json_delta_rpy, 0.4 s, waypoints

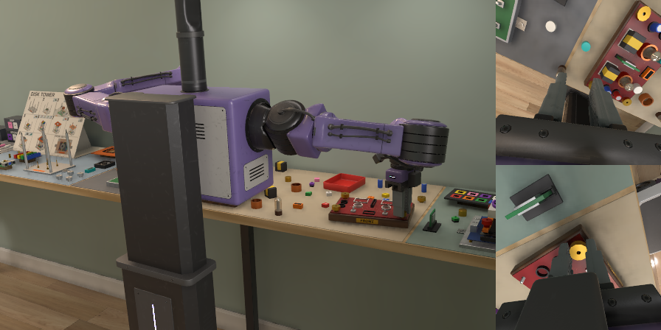R 393 -407 48, 0 0 -100, -97 24 0, 22. L 385 289 182, 0 0 -100, 32 -95 0, 32. Base. Camera -993 -823 600, 80 53 -28, 53 -84 -5

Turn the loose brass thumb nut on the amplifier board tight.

{"right": {"position": {"x": -0.2, "y": -0.1, "z": -0.1}, "rotation": {"roll": -0.1, "pitch": 0.2, "yaw": 52.8}, "grip": 0.37}, "left": {"position": {"x": 0.0, "y": 0.1, "z": 0.0}}}
